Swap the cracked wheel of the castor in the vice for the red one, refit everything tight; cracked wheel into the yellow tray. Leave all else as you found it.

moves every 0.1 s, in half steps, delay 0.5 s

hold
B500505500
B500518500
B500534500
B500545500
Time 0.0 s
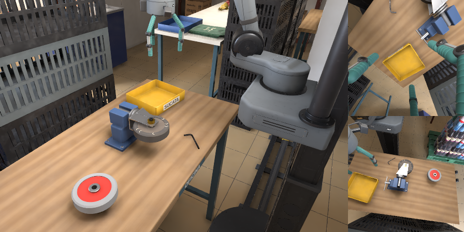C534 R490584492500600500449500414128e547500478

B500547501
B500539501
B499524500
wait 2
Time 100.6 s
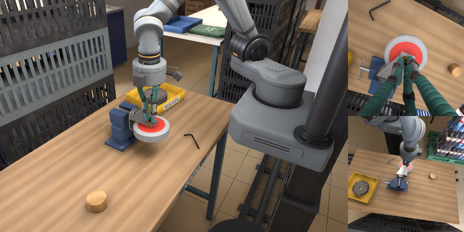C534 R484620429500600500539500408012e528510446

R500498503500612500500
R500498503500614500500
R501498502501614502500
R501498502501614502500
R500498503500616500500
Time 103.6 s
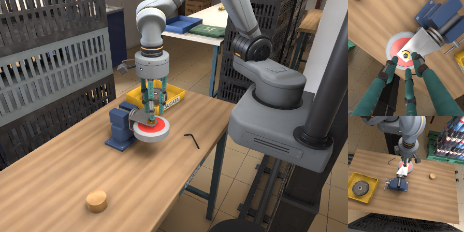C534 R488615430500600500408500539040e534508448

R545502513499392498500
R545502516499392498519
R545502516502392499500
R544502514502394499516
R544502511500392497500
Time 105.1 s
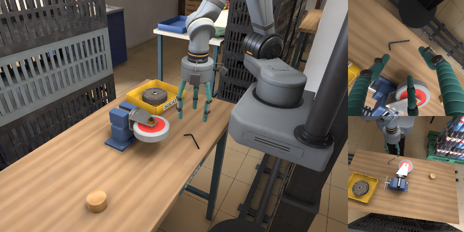C534 R522627441500600500588500453086e552504453

R503510500498486501500e497508500
hold
hold
R499512498500500500487
R499524498500500500474
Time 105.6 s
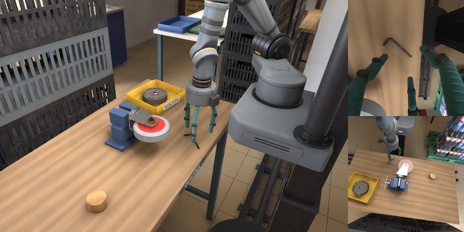C534 R526645442500600500597500524090e542515448

R500528500
R500526500500500500464e492524493
R500526500e495524494
R500526500500500500467e492526493
R500526500e494524495
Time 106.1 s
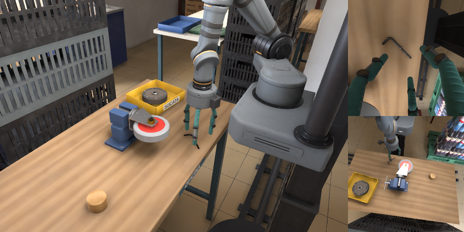C534 R526648442500600500597500526087e540517447

R500528500500500500477
R500524500
R500520500500500500489
R499512498
R500504500500500500503
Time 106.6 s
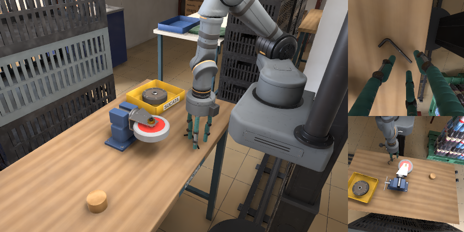C534 R526655442500600500597500526044e538524446

hold
hold
hold
hold
R500502500500502500492
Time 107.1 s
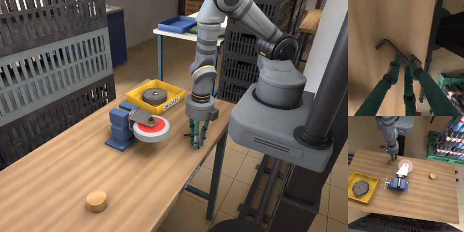C534 R526658442500600500597500526025e536526445

R498504501500502500490
R498506501500502500470
Re471500495
hold
hold
hold
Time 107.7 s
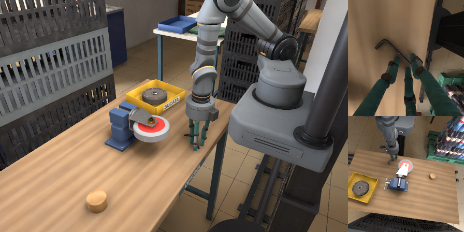C534 R526658442500600500597500525027e536526445

hold
R500470500502512499500
R497434500500528497500
R487410500498542491500e529428531
R476404498494552482500e522436544
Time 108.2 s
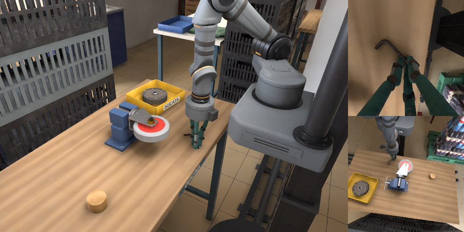C534 R526659442500600500597500524013e533526444

R459408496489558473500e508460549
R449414494484558467500
R445418492481560466500
R443420491481560466500
R443424491480558468500
